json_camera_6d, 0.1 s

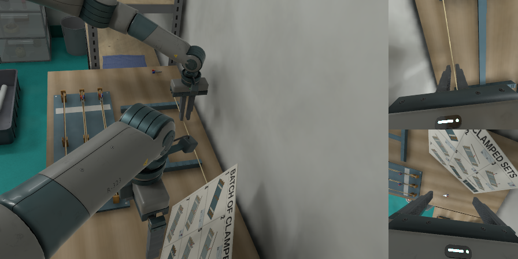R -107 187 678, -14 71 69, 41 67 -61, 128. L -37 -51 1300, -14 71 69, -95 10 -29, 15. Base. Camera 917, 14 -71 -69
{"right": {"position": [-0.107, 0.187, 0.678], "rotation": [0.902, -0.196, 0.385, 0.409, 0.675, -0.615], "gripper": 0.128}, "left": {"position": [-0.037, -0.051, 1.300], "rotation": [0.280, 0.692, -0.666, -0.950, 0.100, -0.295], "gripper": 0.015}, "base": [0.000, 0.000, 0.000]}

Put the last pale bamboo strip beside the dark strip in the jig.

{"right": {"position": [-0.107, 0.187, 0.678], "rotation": [0.902, -0.197, 0.384, 0.409, 0.674, -0.615], "gripper": 0.128}, "left": {"position": [-0.039, -0.051, 1.300], "rotation": [0.280, 0.692, -0.665, -0.950, 0.101, -0.295], "gripper": 0.015}, "base": [0.000, 0.000, 0.000]}
